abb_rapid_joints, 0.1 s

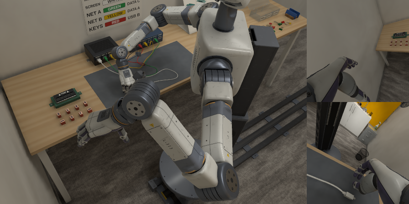R joints 60 40 -88 91 -76 64 97, 432 -112 47, 0 0 -100, -53 85 0, 11, tips 15 34 124, 24 59 125, 6 60 126, -10 40 66, -22 39 60. L joints -5 81 50 112 87 -100 16, 396 483 478, 0 0 -100, -100 0 0, 96, tips 15 12 123, 21 -106 124, 4 -106 125, -13 -107 122, -28 -104 102. Torso joints 762. Base. Camera 243 875 1097, 4 -66 -75, -99 -10 4
T_ROB_R: MoveAbsJ [59.6,39.9,-87.9,90.8,-76.0,63.6,97.4], vmax, fine, tool0;
T_ROB_R: g_MoveTo 10.6;
T_ROB_R: Set_thumb [15.2,33.9,124.5];
T_ROB_R: Set_index [23.8,59.4,125.2];
T_ROB_R: Set_middle [6.0,59.6,125.6];
T_ROB_R: Set_ring [-9.8,40.2,65.9];
T_ROB_R: Set_little [-21.7,39.1,59.5];
T_ROB_L: MoveAbsJ [-4.6,81.1,50.5,112.3,87.0,-100.4,15.5], vmax, fine, tool0;
T_ROB_L: g_MoveTo 96.0;
T_ROB_L: Set_thumb [15.0,12.0,123.1];
T_ROB_L: Set_index [21.1,-105.7,124.2];
T_ROB_L: Set_middle [4.0,-106.2,125.3];
T_ROB_L: Set_ring [-12.6,-106.9,121.5];
T_ROB_L: Set_little [-28.1,-104.4,102.2];
Set_torso [762.1];
Set_base [0.0,0.0,0.0];

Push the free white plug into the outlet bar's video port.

T_ROB_R: MoveAbsJ [59.9,40.0,-88.0,90.2,-76.2,63.9,97.4], vmax, fine, tool0;
T_ROB_R: g_MoveTo 10.5;
T_ROB_R: Set_thumb [15.3,33.9,124.5];
T_ROB_R: Set_index [23.5,59.7,125.9];
T_ROB_R: Set_middle [6.0,59.9,125.9];
T_ROB_R: Set_ring [-9.8,40.3,65.8];
T_ROB_R: Set_little [-21.4,38.8,60.2];
Set_base [0.1,0.1,0.0];
